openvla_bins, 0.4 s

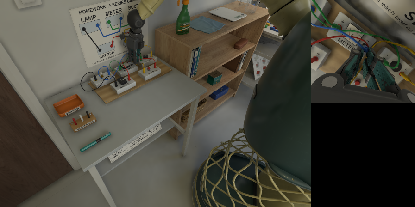R -123 -254 1037, -13 64 76, 51 -61 61, 10. Base. Camera 647, 0 -70 -72

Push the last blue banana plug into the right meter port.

128 132 132 128 128 128 0 128 128 128
